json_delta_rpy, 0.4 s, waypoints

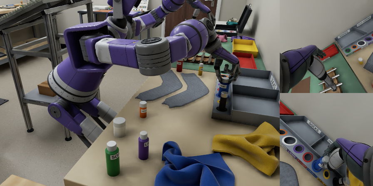R 585 -74 102, 6 -1 -100, 99 11 6, 18, tips 15 30 124, 24 63 125, 6 64 125, -10 43 56. L 466 348 226, 0 0 -100, -100 0 0, 96, tips 15 12 123, 21 -106 124, 4 -106 125, -12 -107 122. Base. Camera 473 -967 455, -23 86 -45, 97 26 0

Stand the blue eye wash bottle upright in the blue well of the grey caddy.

{"right": {"position": {"x": 0.1, "y": 0.4, "z": -7.7}, "rotation": {"roll": 0.0, "pitch": 0.0, "yaw": 0.1}, "grip": 0.03, "thumb": {"thumb_x": 1.5, "thumb_y": 16.7, "thumb_z": -5.0}, "index": {"index_x": -1.5, "index_y": -8.4, "index_z": -2.7}, "middle": {"middle_x": -0.1, "middle_y": -8.8, "middle_z": -3.8}, "ring": {"ring_x": 0.0, "ring_y": -0.5, "ring_z": 0.1}}, "left": {"position": {"x": -0.1, "y": 0.0, "z": 0.0}}, "base": {"forward": -0.1, "left": -0.2, "turn_left": 0.0}}
